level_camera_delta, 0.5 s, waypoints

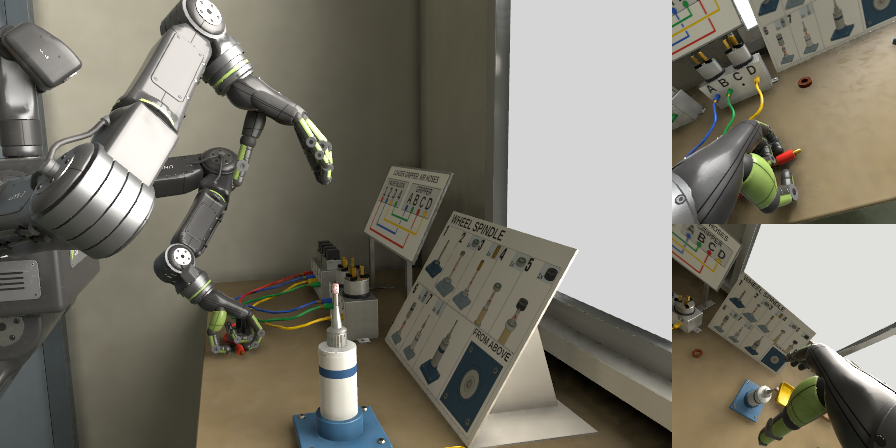R -79 50 785, 0 100 0, 98 0 20, 96, tips 15 -12 123, 21 106 124, 4 106 125, -13 107 122, -28 104 102. L -209 422 1076, 9 97 -23, -94 0 -34, 13, tips 17 -27 106, 18 -67 108, 6 -43 74, -10 -40 66, -21 -39 60. Base. Camera 418, 0 15 99, 100 3 0

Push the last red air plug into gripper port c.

R500500500500500500500 L500502500500500500491t500495500i501508500m500499500r500500500l499500500 B500500500
